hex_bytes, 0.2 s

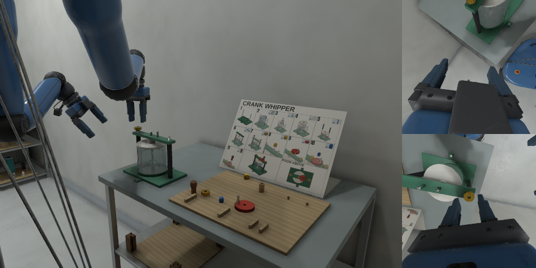R -248 244 1108, -1 100 0, -95 -1 32, 40. L -413 280 1121, 55 81 19, -20 35 -92, 94. Base. Camera 453, 0 27 96, 100 0 0

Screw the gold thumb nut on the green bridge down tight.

7FD80080480B8087CC929800800800800800800000800800800
